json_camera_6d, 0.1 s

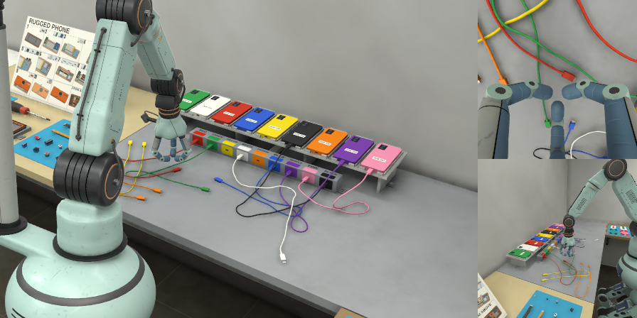R -195 1 1835, 1 85 53, 87 -27 42, 16, tips 0 -16 133, 14 8 133, -14 8 133. Base. Camera 1019, 0 -85 -53
{"arm": {"position": [-0.195, 0.001, 1.835], "rotation": [-0.498, -0.453, 0.739, 0.867, -0.266, 0.421], "gripper": 0.016, "thumb": [0.000, -0.016, 0.133], "index": [0.014, 0.008, 0.133], "middle": [-0.014, 0.008, 0.133]}, "base": [0.000, 0.000, 0.000]}

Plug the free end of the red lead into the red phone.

{"arm": {"position": [-0.195, 0.001, 1.834], "rotation": [-0.495, -0.454, 0.741, 0.869, -0.257, 0.423], "gripper": 0.016, "thumb": [0.000, -0.015, 0.133], "index": [0.014, 0.008, 0.133], "middle": [-0.014, 0.008, 0.133]}, "base": [0.000, 0.000, 0.000]}
